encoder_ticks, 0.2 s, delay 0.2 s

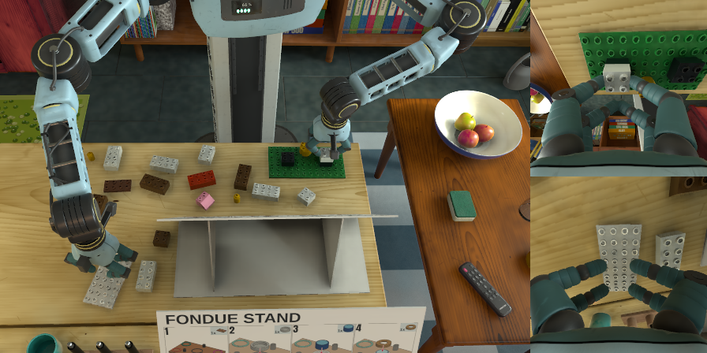R joints 76 52 -90 57 89 -76 -57, 553 -433 40, 0 0 -100, 46 89 0, 24, tips 19 -21 109, 19 20 109, -19 20 109, -19 -21 109. L joints 80 39 -101 115 -95 83 -27, 345 113 47, -18 6 -98, -24 -97 -2, 24, tips 19 18 129, 19 -22 131, -19 -6 125, -19 4 125. Torso joints 654. Base. Camera 1024 -238 1001, -54 16 -83, 23 97 4
2913,2634,1024,2698,3055,1180,1402,24,19,-21,109,19,20,109,-19,20,109,-19,-21,109,2955,2487,900,3351,964,2997,1739,24,19,18,129,19,-22,131,-19,-6,125,-19,4,125,654,0,0,2048

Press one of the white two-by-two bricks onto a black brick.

2914,2635,1024,2699,3055,1179,1402,25,19,-21,109,19,20,109,-19,20,109,-19,-21,109,2953,2485,902,3343,974,3000,1732,24,19,21,129,19,-24,131,-19,-8,126,-19,6,125,653,0,0,2048
